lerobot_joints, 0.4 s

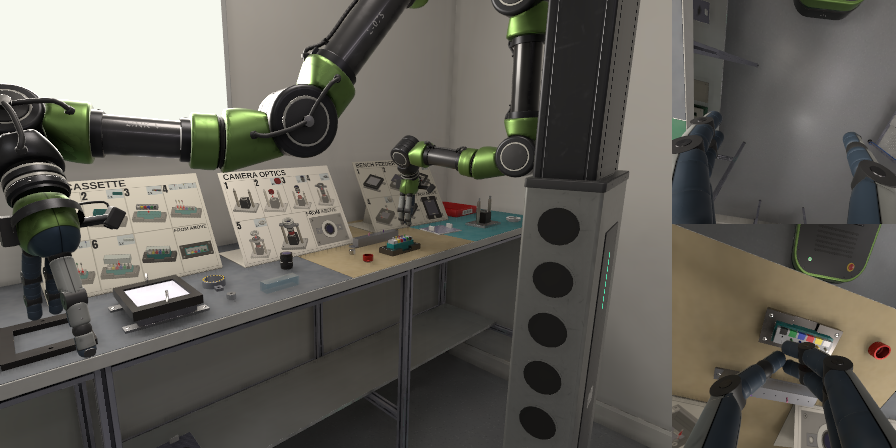R joints 3 -10 107 -35 -83 -106, 426 -289 97, 4 6 -100, -24 97 5, 0, tips 0 -7 145, 12 6 147, -12 5 146. L joints 65 31 64 -38 -110 -74, 253 740 165, 0 0 -100, -100 0 0, 126, tips 0 75 145, 12 -74 147, -12 -74 147. Torso joints 814. Base. Camera -284 863 379, 65 -73 -21, -75 -66 -1
{"right_j1.pos": 2.6, "right_j2.pos": -9.7, "right_j3.pos": 106.6, "right_j4.pos": -34.8, "right_j5.pos": -83.4, "right_j6.pos": -105.6, "right_grip.pos": 0, "right_thumb_x.pos": 0.0, "right_thumb_y.pos": -6.9, "right_thumb_z.pos": 145.3, "right_index_x.pos": 11.5, "right_index_y.pos": 6.1, "right_index_z.pos": 147.3, "right_middle_x.pos": -11.5, "right_middle_y.pos": 4.9, "right_middle_z.pos": 146.2, "left_j1.pos": 64.9, "left_j2.pos": 31.5, "left_j3.pos": 63.8, "left_j4.pos": -38.3, "left_j5.pos": -110.0, "left_j6.pos": -73.7, "left_grip.pos": 100, "left_thumb_x.pos": 0.0, "left_thumb_y.pos": 75.2, "left_thumb_z.pos": 145.4, "left_index_x.pos": 11.5, "left_index_y.pos": -74.1, "left_index_z.pos": 146.5, "left_middle_x.pos": -11.5, "left_middle_y.pos": -74.1, "left_middle_z.pos": 146.5, "t1.pos": 813.9, "forward.pos": 0.0, "left.pos": 0.0, "turn_left.pos": 0.0}

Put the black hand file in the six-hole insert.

{"right_j1.pos": 2.3, "right_j2.pos": -9.7, "right_j3.pos": 105.4, "right_j4.pos": -35.0, "right_j5.pos": -82.5, "right_j6.pos": -104.6, "right_grip.pos": 0, "right_thumb_x.pos": 0.0, "right_thumb_y.pos": -4.4, "right_thumb_z.pos": 144.4, "right_index_x.pos": 11.5, "right_index_y.pos": 1.3, "right_index_z.pos": 145.3, "right_middle_x.pos": -11.5, "right_middle_y.pos": 4.5, "right_middle_z.pos": 146.1, "left_j1.pos": 64.9, "left_j2.pos": 31.5, "left_j3.pos": 63.8, "left_j4.pos": -38.3, "left_j5.pos": -110.0, "left_j6.pos": -73.7, "left_grip.pos": 100, "left_thumb_x.pos": 0.0, "left_thumb_y.pos": 75.2, "left_thumb_z.pos": 145.4, "left_index_x.pos": 11.5, "left_index_y.pos": -74.1, "left_index_z.pos": 146.5, "left_middle_x.pos": -11.5, "left_middle_y.pos": -74.1, "left_middle_z.pos": 146.5, "t1.pos": 813.9, "forward.pos": 0.0, "left.pos": -0.2, "turn_left.pos": 0.0}
